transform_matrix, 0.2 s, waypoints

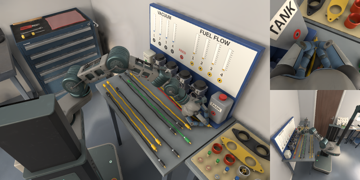R -146 -723 23, -47 -55 -69, -13 82 -56, 6, tips 0 -9 159, 11 0 160, 0 17 155, -16 0 157. Base. Camera -591 -283 800, 70 -14 -70, -26 -96 -7
matrix: -0.874 -0.126 -0.470 -0.146 0.175 0.819 -0.546 -0.723 0.454 -0.559 -0.694 0.023; gripper: 0.006; thumb: 0.000 -0.009 0.159; index: 0.011 0.000 0.160; middle: 0.000 0.017 0.155; ring: -0.016 0.000 0.157
base: 0.000 0.000 0.000

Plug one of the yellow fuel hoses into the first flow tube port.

matrix: -0.874 -0.125 -0.469 -0.147 0.174 0.820 -0.545 -0.722 0.453 -0.558 -0.695 0.021; gripper: 0.000; thumb: 0.000 0.000 0.154; index: -0.001 0.000 0.153; middle: 0.000 0.013 0.154; ring: -0.010 0.000 0.154
